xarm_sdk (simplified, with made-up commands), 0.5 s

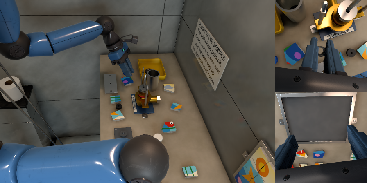R 327 -324 198, 0 0 -100, 0 100 0, 94. L 467 238 124, 40 -28 -87, -59 -81 0, 16. Base. Camera 253 -473 722, 25 68 -69, 96 -29 6
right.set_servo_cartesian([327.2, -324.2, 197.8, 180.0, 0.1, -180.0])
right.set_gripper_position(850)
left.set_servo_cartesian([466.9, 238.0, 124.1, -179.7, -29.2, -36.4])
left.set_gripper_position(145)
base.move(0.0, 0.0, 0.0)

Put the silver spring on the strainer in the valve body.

right.set_servo_cartesian([327.4, -324.2, 197.8, 180.0, 0.1, -180.0])
left.set_servo_cartesian([501.2, 176.4, 195.7, -179.7, -29.7, -20.9])
left.set_gripper_position(74)
base.move(0.1, 0.0, 0.0)
